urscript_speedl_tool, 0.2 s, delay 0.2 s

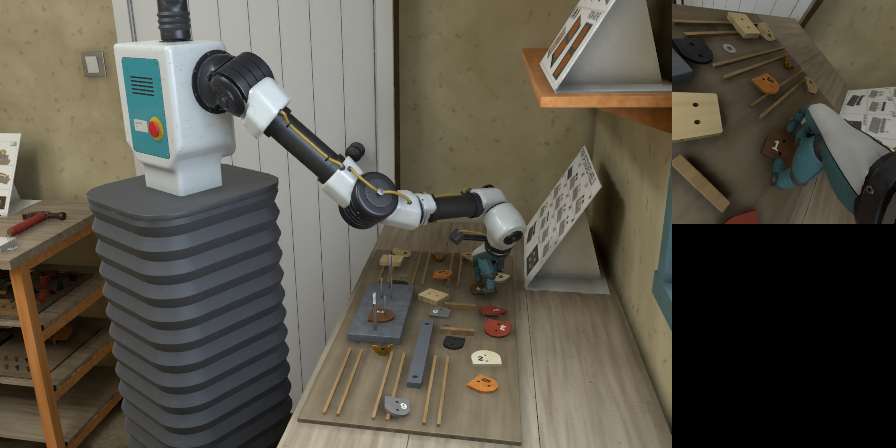R 322 671 1443, 0 100 0, -6 0 100, 30, tips 15 16 109, 16 77 108, 6 44 66, -10 41 59, -21 41 53. Base. Camera 1486, -1 32 95, 100 4 0

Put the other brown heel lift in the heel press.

speedl(in_tool([0.050, -0.015, -0.113, 0.01, 0.00, 0.43]), a=5)
rq_move(216)
set_thumb([0.000, 0.000, 0.000])
set_index([0.000, 0.000, 0.000])
set_middle([0.000, 0.000, 0.000])
set_ring([-0.002, 0.003, -0.007])
set_little([-0.001, 0.001, -0.005])
set_base([0.000, 0.000, 0.00])
